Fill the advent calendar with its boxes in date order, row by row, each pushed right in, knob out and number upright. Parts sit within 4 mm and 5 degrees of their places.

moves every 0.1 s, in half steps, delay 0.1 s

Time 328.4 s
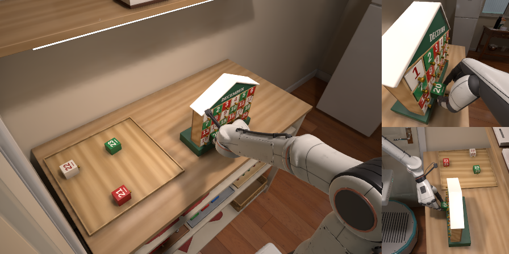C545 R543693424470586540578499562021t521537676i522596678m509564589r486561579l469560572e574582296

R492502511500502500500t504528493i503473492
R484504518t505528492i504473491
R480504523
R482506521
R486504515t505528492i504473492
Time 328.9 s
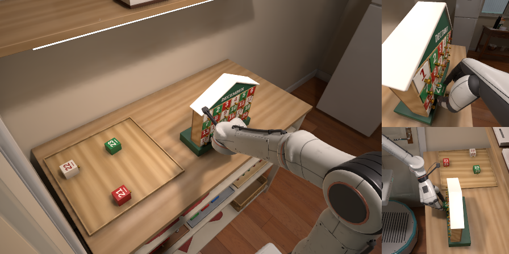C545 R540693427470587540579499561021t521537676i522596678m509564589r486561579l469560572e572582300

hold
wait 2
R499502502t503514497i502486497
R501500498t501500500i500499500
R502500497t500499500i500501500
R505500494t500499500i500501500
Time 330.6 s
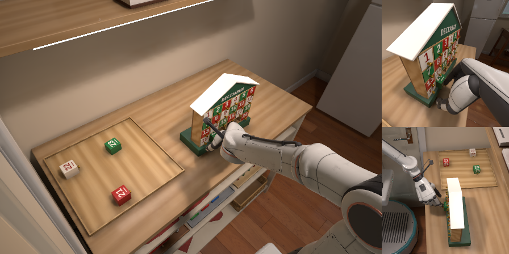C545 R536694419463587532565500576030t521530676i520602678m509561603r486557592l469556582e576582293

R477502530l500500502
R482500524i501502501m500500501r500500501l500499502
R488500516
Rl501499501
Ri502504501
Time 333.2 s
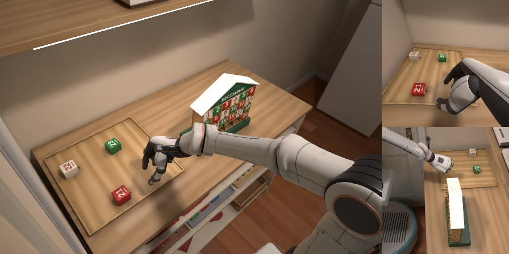C545 R471692378464589471451509587031t521530676i522603678m509562605r486557594l470555585e569582300

R443512480505468516500
R465512486503478512500
R485510494503486510500
hold
R501502498
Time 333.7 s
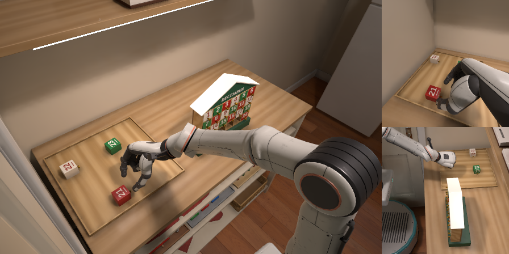C545 R460695374464587466432500573031t521530676i522603678m509562605r486557594l470555585e564584307

R501498498
hold
hold
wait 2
R500500497
R493506490
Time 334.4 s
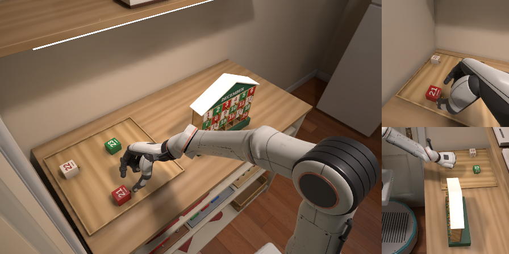C545 R460695373463587466432500573031t521530676i522603678m509562605r486557594l470555585e564584307

R484514481
R484524481
R490530487
R496530495500500500500
R501526498
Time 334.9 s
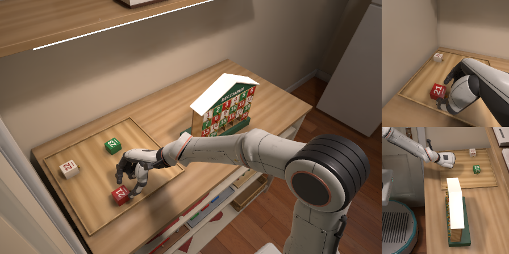C545 R456702370464587466432500573031t521530676i522603678m509562605r486557594l470555585e560585310

R503514500
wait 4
R501498498
hold
hold
hold
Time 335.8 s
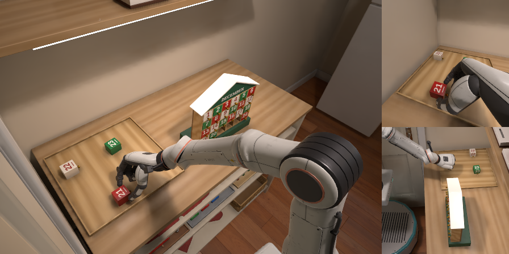C545 R456704370464587466432500573031t521530676i522603678m509562605r486557594l470555585e559585311

Rt500504500i500496500
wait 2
Rt499503500i499496500
hold
Rt500503500i500496500
Rt500499500i500499500
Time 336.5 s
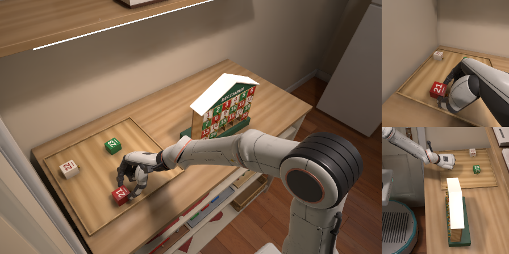C545 R456704370464587466432500573023t521535676i522598678m509561605r486557594l470555585e559585311

Rt501509498i501491498m500500498r500501498l500500498
Rt502519495i502481495m500499495r500500496l501500496
Rt502525493i503476493r500500496
R503490500t502524494m500500495r500500496l501501496
R503474500i503476493m500500495r499500496l501501496
R510462503498506499500m500500496r499500496
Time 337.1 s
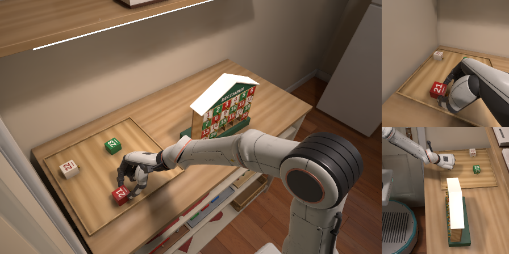C545 R457703370464587466432500573020t521537676i522596677m509561599r486557589l470556580e560585309

R528460509495516494500m500500496r500501496l500501497
R557468518494526491500m500500496r500501496l500501497
R583474529494534488500m500500496r500501496l500501497
R604480538495538486500m500501497r499501497l500501497
R618484543499542484500
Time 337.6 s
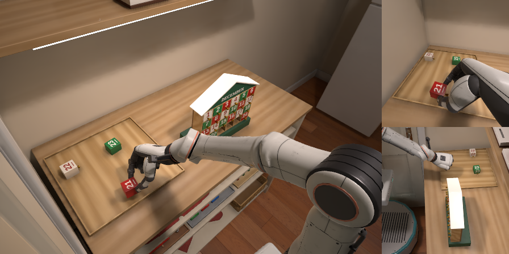C545 R470694375462588470450508586020t521537676i521596677m509561592r486558582l470558574e572582298

R622490541499544484500m500502498r500502498l500501498
R625492543501544486500
R628496546502546487500
R626496545504546488500m500501499r499502499l500501500
R628496549504550488500
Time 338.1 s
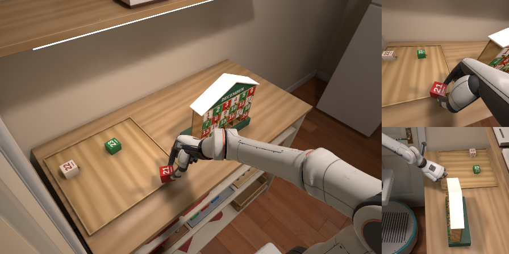C545 R503692387461591486490511599021t521537676i521596677m509563590r486560580l469559572e581582282

R624496555506550489500
R620498560506550489500
R616498565506550492500
R612498571509552494500
R598500576512550497500
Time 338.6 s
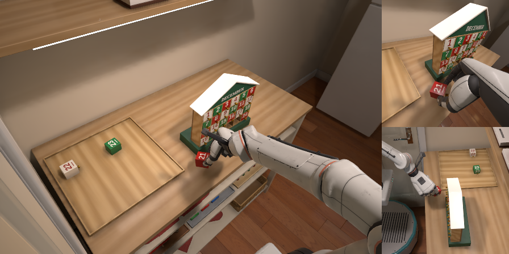C545 R535691403464593507536507593021t521537676i521596677m509564589r485561579l469560572e580583279

R587502585514550501500
R569502584515544506500
R552504577514538508500
R532502564514532508500
R516502549514524508500
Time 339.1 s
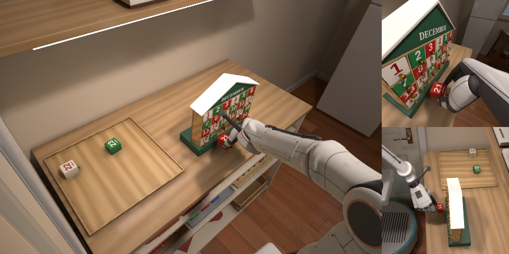C545 R554692425466589531568501573021t521537676i521596677m509564589r485561580l469560572e576582293

R503500530510516507500
R498498513505508504500
hold
R500500500503502500500
hold
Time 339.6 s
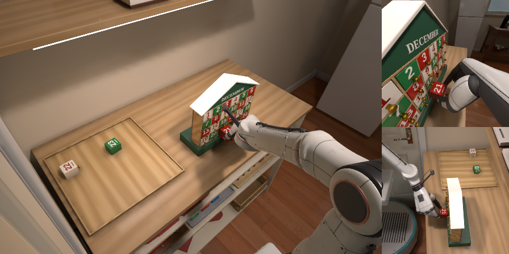C545 R555692431466586539575500566021t521537676i521596677m509564589r485561580l469560572e575582297

hold
hold
R497500500498498499500
R496500502500498497500
R492500507
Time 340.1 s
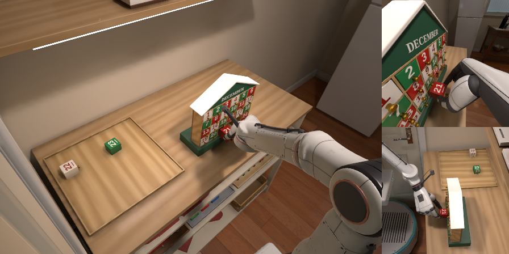C545 R554692431466586539575500566021t521537676i521596677m509564589r485561580l469560572e575582298

R491500508
R491500508500504500500
R492500507500506500500
R494500505
hold
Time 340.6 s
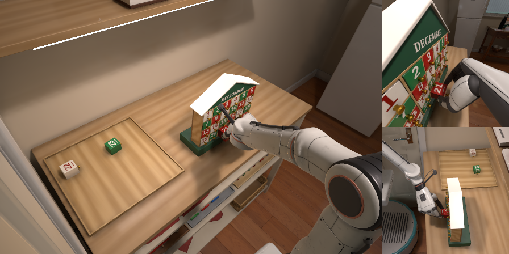C545 R552692433468586540577499564021t520537676i521596677m509564589r485561580l469560572e574582300

R496502505
hold
Rt504525494i505474493
R490504510500502500500t504526493i505473492
R484506518
R479506522
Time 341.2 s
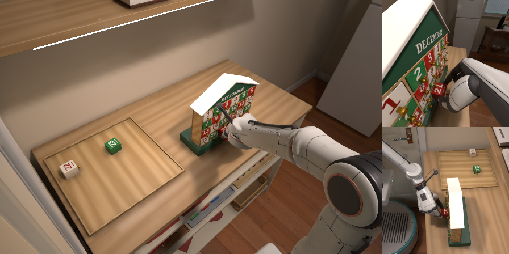C545 R551693434468586540578499563021t519538676i522596677m509564589r485561580l469560572e573582302

R481502518500500500500
R486502512
Rt506526493
hold
hold
R498502503t504513497i502486497
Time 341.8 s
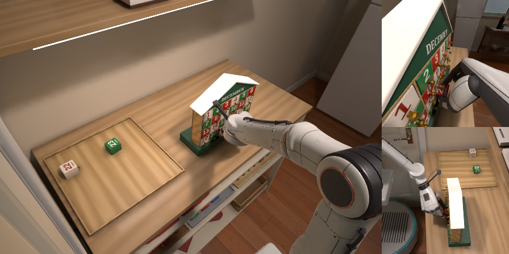C545 R550693436469586540578499563021t518538676i522596677m509564589r485561580l469560572e572583304

R501500498t499500500i500499500
R502500497t500499500i500501500
R508500493t500499500i500501500
R524498471500496503500t500498500i500501500
R537494450502490504500t500498500i500502500
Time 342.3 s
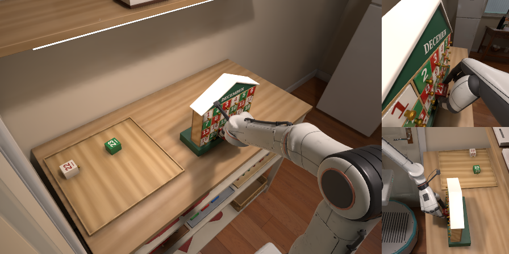C545 R552693434468586540577499564025t518535676i522599678m509564589r485561580l469560572e573582301

R522488447505488506500t500497500i500503500
R491484458505486506500t501497500i500502500m500499503r500499502l500499502
R473490470505486504500t502497500m500499508r500498506l501497504
R469498482503488502500i500501500m500499508r500499504l501497508
R473502500500492503500t502498501m500500509r500498509l501499504
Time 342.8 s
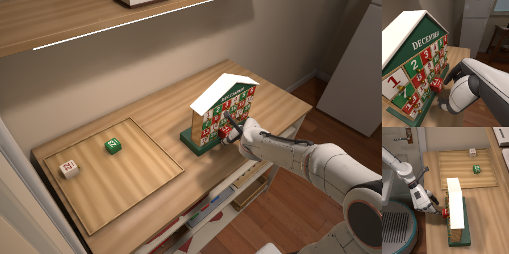C545 R550690424459583539569499573029t519531676i522602678m509563596r486559584l469557577e577582289

R478502516m500499508l501500502
R482514521m500500503r500499507l501500502
R476524525t501500500m500500503r500500503
R475522526i501503501r500500502l500500502
R474512528i501504501l500500502
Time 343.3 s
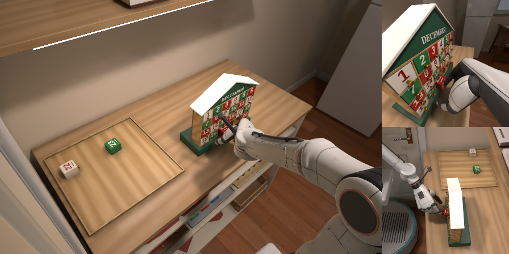C545 R545694428459583539569500573030t521530677i521601677m509562604r486557593l469557581e575582296

R477504528l500500502
R479502524i501503501
R483500520l501499501
R486502515i502503502l501499501
R490502510l501499501
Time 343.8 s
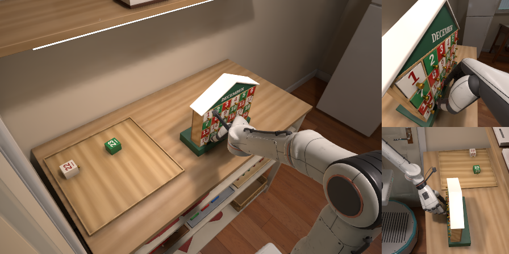C545 R542694432459583539569500572030t521530677i521601678m509562604r486557593l470556583e573582301

hold
Ri502505501
hold
R492502507
R501502498i503505501
R506502485500496500500i503505501
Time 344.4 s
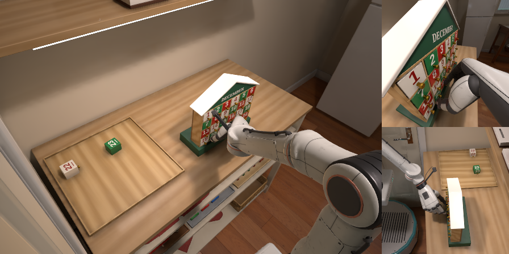C545 R542694431459583539569500573031t521530677i522603678m509562604r486557593l470555584e573582300

R502502461496496495500
R491500436492494491500i499499499m500500501
R466498412487490490500i498497499
R438500399484484491500i498497499l500500501
R416500402482476494500
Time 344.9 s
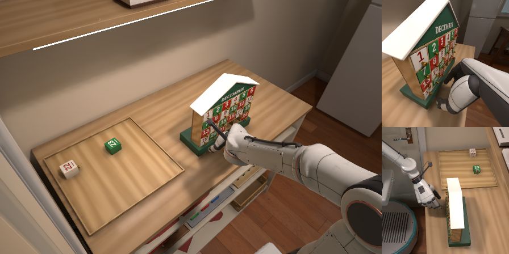C545 R536695413463588530564500577031t521530677i522604678m509562605r486557593l470555584e578582288

R398498409481468496500
R384494428482462497500
R374492445484458498500
R364490465486454499500
R360490483487452500500
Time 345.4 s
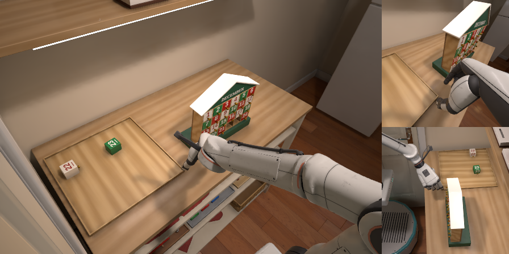C545 R504693395461592506536509593031t521530677i521604678m509562605r486557593l469555585e579582288

R356488495490450503500
R355488504493452502500
R356488509496454505500
R357490511498456506500
R359490512501458508500
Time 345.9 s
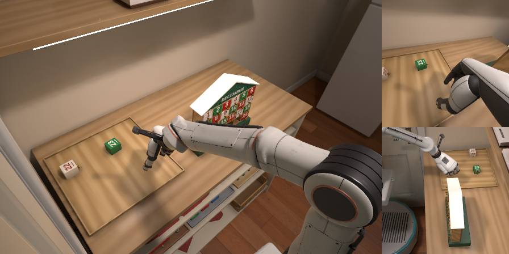C545 R466691395463592484494514599031t521530677i521604678m509562605r486557593l469555585e562584306

R359490512502460511500
R362492511503460512500
R362494511505460514500
R360498510505458516500
R364504508506458519500
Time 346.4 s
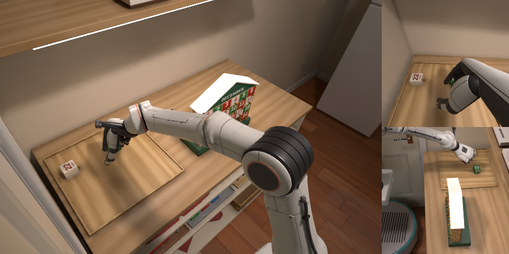C545 R428690398465590472456510589031t521530677i521604678m509562605r486557593l469555585e542595323

R381510506507460520500
R400516503506464519500
R442516501504474515500
R473514500502484511500
R494504501
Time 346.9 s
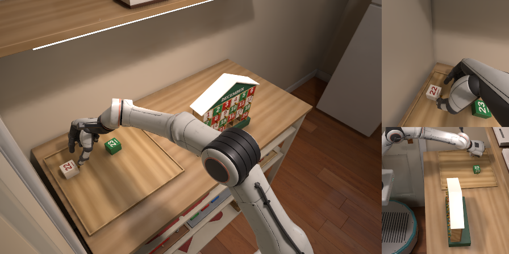C545 R406695399465587466431501573031t521530677i521604678m509562605r486557593l469555585e529608334

R500500500
R503498500500500503500
hold
hold
R493506492
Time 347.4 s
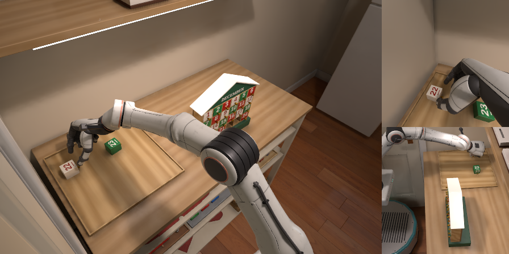C545 R406695399464587466431500572031t521530677i521604678m509562605r486557593l469555585e529608334

R485516484
R485528484500502500500
R492530491
R498530493
R501526498
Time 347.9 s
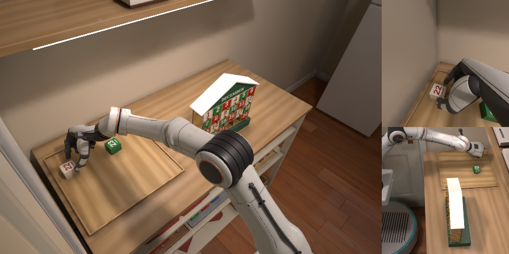C545 R403702396464587466432500573031t521530677i521604678m509562605r486557593l469555585e526611334

R503512500
hold
hold
R503498500
Rt500502500i500498500
Rt500505500i500496500
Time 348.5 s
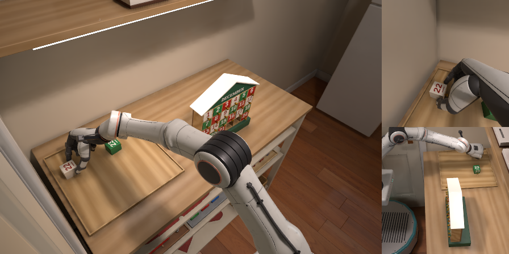C545 R403704396464587466432500573030t521530677i521603678m509562605r486557593l469555585e525611335

Ri500496500
Rt500504500i500496500
Rt500504500i500496500
Rt500504500i500496500
Rt500503499i500496499
Rt501513497i502487497m500500497r500500497l501501497
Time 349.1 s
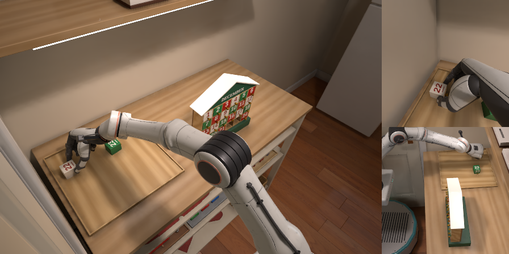C545 R403704396464587466432500573022t522536677i522598678m509562605r486557593l469555585e525611335

Rt502522494i503478494m500499495r500500496l501501496
Rt502525493i503476493r500500496
R503494500t502525493i503475493m500500495r500500496l501501496
R503480500m500500495r500500496
R508464499500504500500m500500496r500501496l501501497
